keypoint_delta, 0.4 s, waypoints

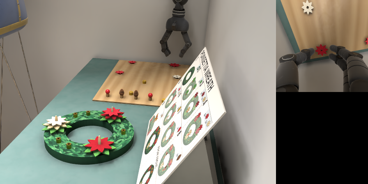R 195 392 1419, -2 100 0, -92 -2 39, 46, tips 0 -35 176, 15 33 178, -15 34 178. Base. Camera 476, 1 40 92, 100 -3 0

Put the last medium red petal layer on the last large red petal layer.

R506522513508499501497500498t500500500i500500500m500501500 B500500500
